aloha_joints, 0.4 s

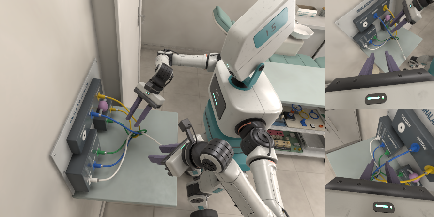R joints 80 18 -64 108 -120 90 33, 506 42 238, 48 35 -80, 71 -70 12, 40. L joints 98 81 -56 114 -65 88 -4, 416 288 373, 44 -46 -77, -72 -69 0, 40. Torso joints 360. Base. Camera 481 648 996, -11 -66 -74, -99 6 10
[1.719, 1.414, -0.976, 1.988, -1.132, 1.535, -0.076, 0.32, 1.398, 0.314, -1.114, 1.878, -2.092, 1.563, 0.577, 0.32, 0.360, 0.000, 0.000, 0.000]

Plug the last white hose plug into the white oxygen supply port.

[1.719, 1.415, -0.976, 1.988, -1.132, 1.535, -0.076, 0.32, 1.412, 0.314, -1.136, 1.921, -1.959, 1.565, 0.314, 0.32, 0.360, 0.000, 0.000, 0.000]
